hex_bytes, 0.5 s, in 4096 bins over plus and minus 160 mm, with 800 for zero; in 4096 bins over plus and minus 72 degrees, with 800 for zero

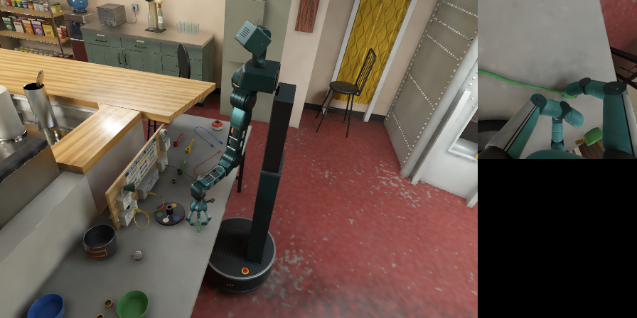R -113 1264 1035, 5 91 -40, 11 -41 -91, 34, tips 0 29 107, 20 12 136, -20 12 137. Base. Camera 1269, 5 61 79, 100 -8 0

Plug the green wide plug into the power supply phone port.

7FD7E1894800800800C52800800800800800800800800800800800800
